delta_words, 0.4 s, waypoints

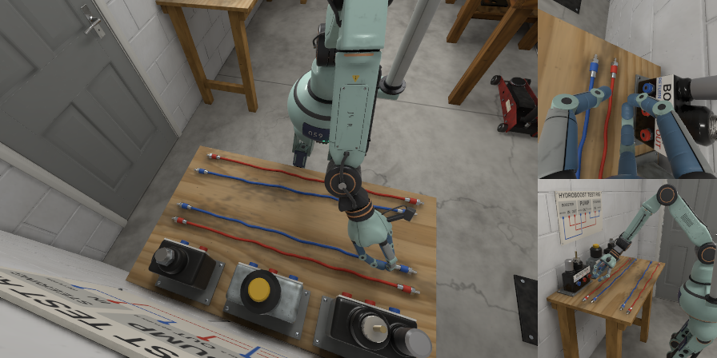R 225 637 122, 43 69 -58, -59 -27 -76, 18, tips 0 -34 146, 7 4 147, -7 4 147. Base. Camera 1631, -7 86 50, 100 8 0

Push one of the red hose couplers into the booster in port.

R right 30 down 52 near 37 tipaway 4 ccw 15 tipright 9 close 1t500500500i500500500m500500500 B500500500
